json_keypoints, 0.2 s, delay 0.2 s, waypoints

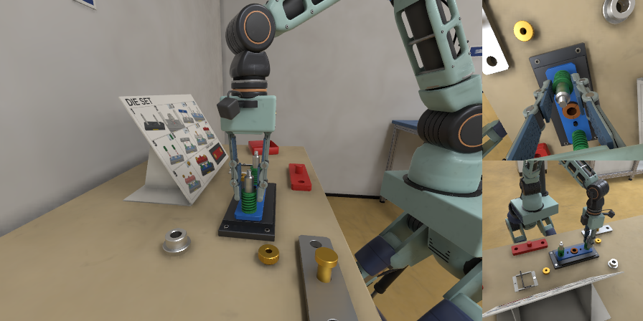R 522 69 83, 0 0 -100, 97 -23 0, 31. Base. Camera 565 467 272, -7 -95 -30, -100 7 -1
{"arm": {"points": [521.7, 69.2, 203.1, 497.4, 75.4, 83.0, 547.0, 63.5, 83.1]}, "base": [0.0, 0.0, 0.000]}

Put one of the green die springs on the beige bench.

{"arm": {"points": [521.5, 68.8, 263.3, 511.8, 71.9, 143.3, 532.4, 67.0, 143.3]}}
